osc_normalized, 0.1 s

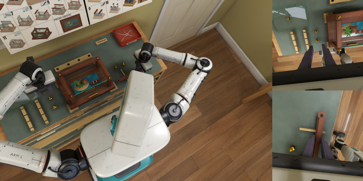R 408 -325 40, 0 0 -100, -100 -8 0, 21. L 414 226 216, 0 0 -100, 8 -100 0, 32. Base. Camera -20 146 1237, 24 -30 -92, -45 -87 17

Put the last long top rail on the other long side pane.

[0.000, 0.000, 0.015, 0.000, 0.000, 0.000, 1.00, 0.000, 0.000, 0.000, 0.000, 0.000, 0.000, 0.50, 0.000, 0.000, 0.000]
